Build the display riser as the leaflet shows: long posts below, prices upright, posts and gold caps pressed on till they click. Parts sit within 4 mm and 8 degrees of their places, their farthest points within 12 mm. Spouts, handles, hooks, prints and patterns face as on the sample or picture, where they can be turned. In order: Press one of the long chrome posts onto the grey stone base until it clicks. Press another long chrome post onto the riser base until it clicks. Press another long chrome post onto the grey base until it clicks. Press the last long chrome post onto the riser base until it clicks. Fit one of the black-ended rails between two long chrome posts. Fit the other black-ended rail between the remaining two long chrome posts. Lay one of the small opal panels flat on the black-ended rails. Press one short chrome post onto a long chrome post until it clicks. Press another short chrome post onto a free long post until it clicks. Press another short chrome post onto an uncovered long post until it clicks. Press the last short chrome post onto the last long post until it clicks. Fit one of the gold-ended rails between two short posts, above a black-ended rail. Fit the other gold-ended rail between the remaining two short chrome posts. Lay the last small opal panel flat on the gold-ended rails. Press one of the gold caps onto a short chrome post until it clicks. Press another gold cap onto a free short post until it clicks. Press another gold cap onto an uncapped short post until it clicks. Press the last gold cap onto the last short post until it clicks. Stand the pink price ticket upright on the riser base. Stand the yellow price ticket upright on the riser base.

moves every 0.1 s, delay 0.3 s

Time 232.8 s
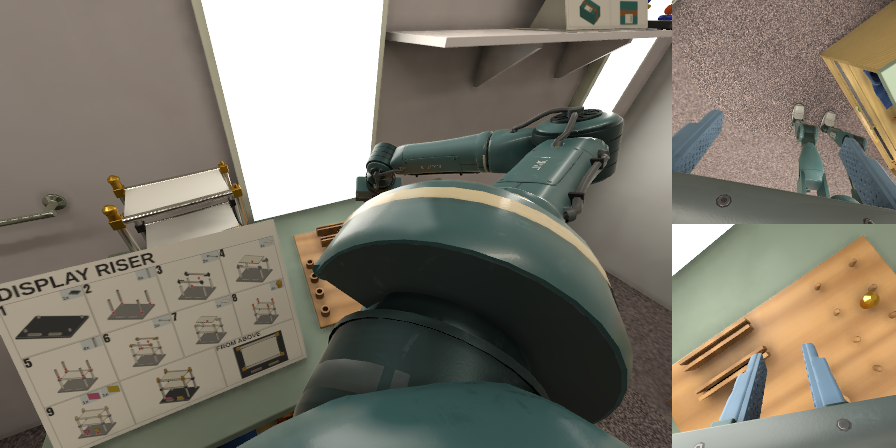C538 R537613411506588546599499489035e583536336 L380572197500600500543500590110e418526132 E436538

R546521517502509500500
R535521513502507500500
R519517508501504500500
R508512503500502500500
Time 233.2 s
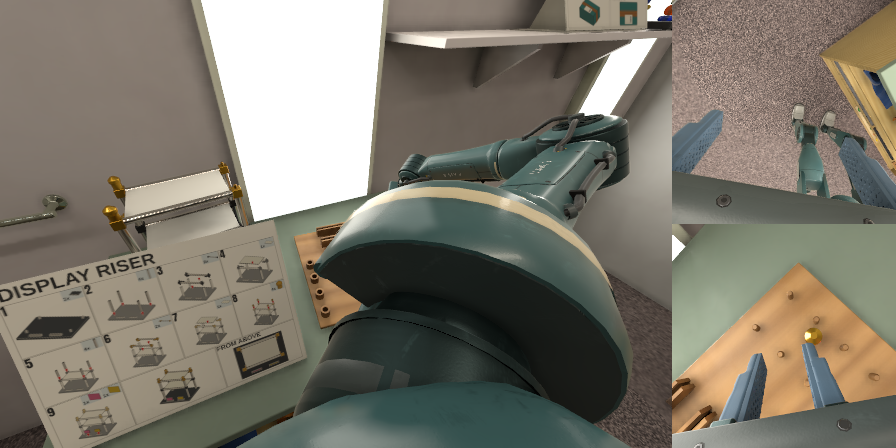C538 R560622420514587547596500473035e583537336 L380572197500600500543500590110e418526132 E436538

R502506500
hold
hold
R500500500
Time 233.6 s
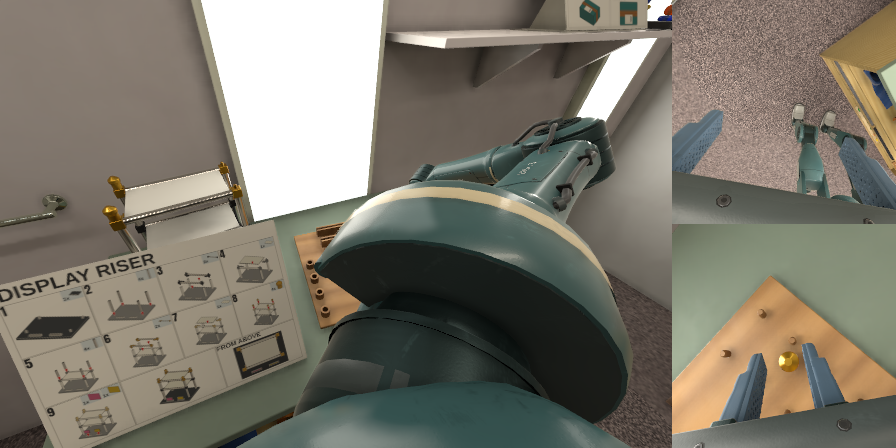C538 R566628422515587547595500469035e582539338 L380572197500600500543500590110e418526132 E436538

R500501500
R500506500
R500511501
R500517501
R500522500
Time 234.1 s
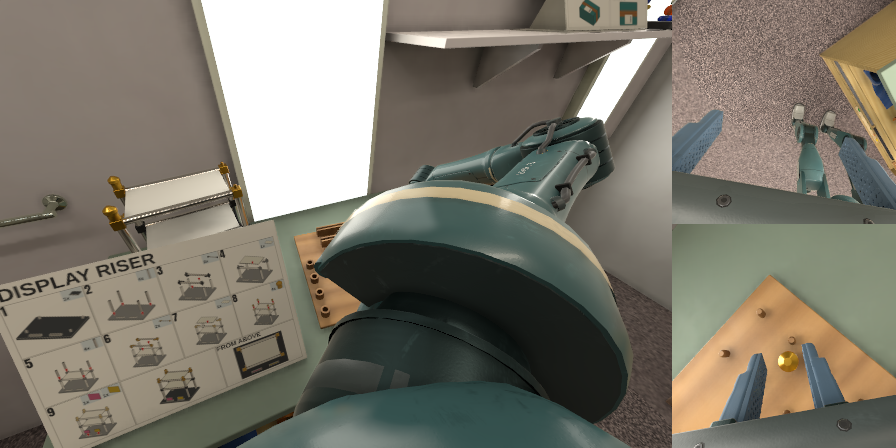C538 R566630422515587547595500469035e581539339 L380572197500600500543500590110e418526132 E436538

R500519500
R500512500
R500506500
hold
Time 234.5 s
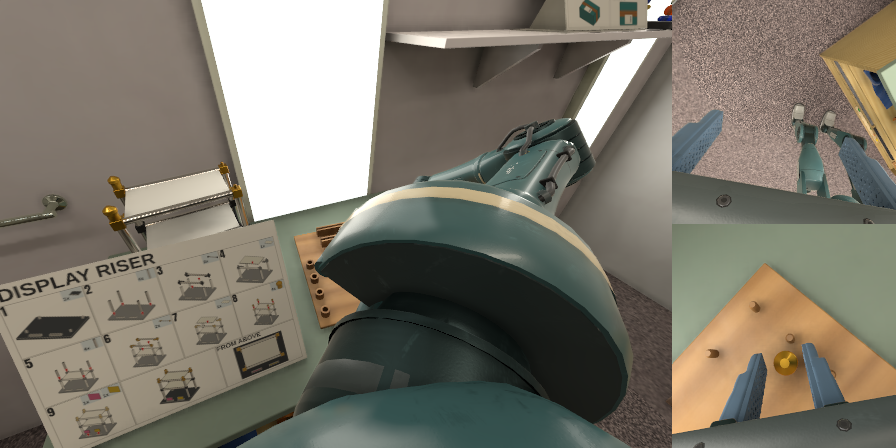C538 R566637422515587547595500469035e577541342 L380572197500600500543500590110e418526132 E436538

hold
R501500499500500500465
hold
hold
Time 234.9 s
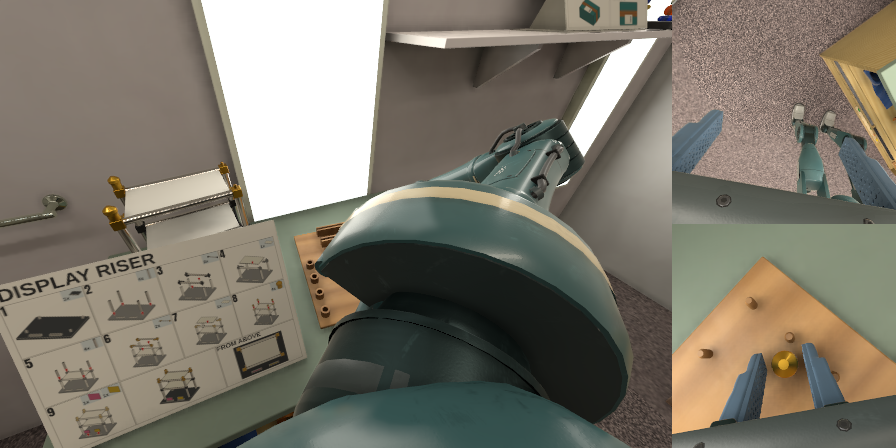C538 R566639423515587547595500469035e576541343 L380572197500600500543500590110e418526132 E436538

hold
hold
hold
hold
